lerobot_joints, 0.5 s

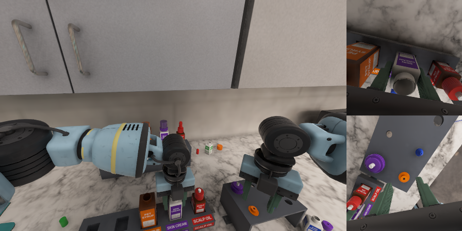R joints 136 53 -99 120 105 -91 102, 421 -235 138, 0 0 -100, -59 -81 0, 47. L joints 129 12 -103 96 -77 78 -87, 458 -4 71, 1 0 -100, 20 -98 0, 47. Torso joints 423. Base. Camera 198 0 473, 94 0 -34, 0 -100 0
{"right_j1.pos": 136.2, "right_j2.pos": 53.5, "right_j3.pos": -99.0, "right_j4.pos": 119.8, "right_j5.pos": 104.9, "right_j6.pos": -91.2, "right_j7.pos": 101.6, "right_grip.pos": 42, "left_j1.pos": 129.4, "left_j2.pos": 11.6, "left_j3.pos": -103.3, "left_j4.pos": 95.9, "left_j5.pos": -77.0, "left_j6.pos": 78.5, "left_j7.pos": -87.1, "left_grip.pos": 43, "t1.pos": 423.2, "forward.pos": 0.0, "left.pos": 0.0, "turn_left.pos": 0.0}

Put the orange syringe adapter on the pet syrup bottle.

{"right_j1.pos": 136.3, "right_j2.pos": 53.5, "right_j3.pos": -99.0, "right_j4.pos": 119.9, "right_j5.pos": 105.0, "right_j6.pos": -91.2, "right_j7.pos": 101.6, "right_grip.pos": 42, "left_j1.pos": 130.5, "left_j2.pos": 11.8, "left_j3.pos": -102.2, "left_j4.pos": 95.8, "left_j5.pos": -75.8, "left_j6.pos": 79.8, "left_j7.pos": -87.4, "left_grip.pos": 53, "t1.pos": 423.2, "forward.pos": 0.0, "left.pos": 0.0, "turn_left.pos": 0.0}
